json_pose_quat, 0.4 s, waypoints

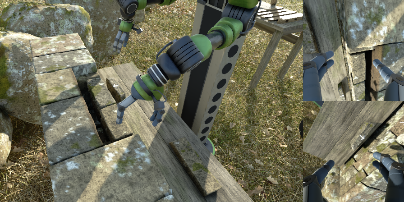R 294 -234 928, 29 -2 -96, 66 73 18, 93, tips 0 -56 145, 12 55 147, -12 54 147. L 445 302 957, 25 -2 -97, 95 -17 25, 95, tips 0 57 145, 12 -55 147, -12 -55 147. Base. Camera 620 675 1389, -38 -65 -65, -88 46 5
{"right": {"position": [0.294, -0.234, 0.928], "rotation": [0.138, 0.366, 0.919, 0.043], "gripper": 0.093, "thumb": [0.000, -0.056, 0.145], "index": [0.012, 0.055, 0.147], "middle": [-0.012, 0.054, 0.147]}, "left": {"position": [0.445, 0.302, 0.957], "rotation": [0.089, 0.759, 0.639, 0.092], "gripper": 0.095, "thumb": [0.000, 0.057, 0.145], "index": [0.012, -0.055, 0.147], "middle": [-0.012, -0.055, 0.147]}, "base": [0.000, 0.000, 0.000]}

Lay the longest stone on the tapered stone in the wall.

{"right": {"middle": [-0.012, 0.055, 0.146]}, "left": {"position": [0.354, 0.414, 0.924], "rotation": [0.039, 0.785, 0.604, 0.129], "middle": [-0.012, -0.056, 0.147]}}
